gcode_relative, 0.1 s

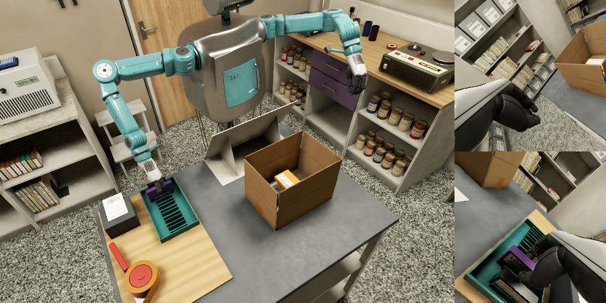R 237 -560 73, 1 0 -100, 99 -16 1, 26, tips 15 26 124, 21 67 125, 4 67 126. L 558 212 332, 8 -4 -100, -91 40 -9, 6, tips 15 -36 124, 21 -57 125, 4 -57 125. Base. Camera 1036 -762 972, -59 42 -69, 63 77 -7

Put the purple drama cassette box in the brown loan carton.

T1 G91 G1 X0.0 Y0.0 Z0.0 A0.0 B0.0 C0.0 S24.7
T1 M100 (thumb) -0.1 1.6 0.7
T1 M100 (index) 0.0 -1.0 0.0
T1 M100 (middle) 0.0 -2.0 -0.5
